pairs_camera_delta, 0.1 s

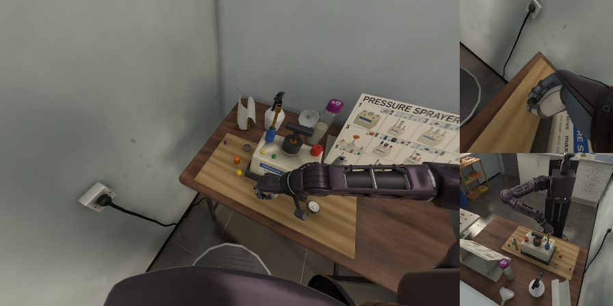R 113 144 530, 0 59 81, -90 -34 25, 9, tips 12 26 104, 21 47 106, 5 48 105, -8 34 53, -17 33 48. Base. Camera 603, 0 -60 -80

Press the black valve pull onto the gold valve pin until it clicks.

position x=+16 y=-41 z=-38 rotation rx=+0.0 ry=+5.3 rz=+7.2 grip=-9 thumb thumb_x=+1 thumb_y=+10 thumb_z=-3 index index_x=-2 index_y=-5 index_z=-2 middle middle_x=+0 middle_y=-5 middle_z=-2 ring ring_x=+0 ring_y=+0 ring_z=-2 little little_x=+0 little_y=+0 little_z=-1 | base forward=+0 left=+0 turn_left=+0.0
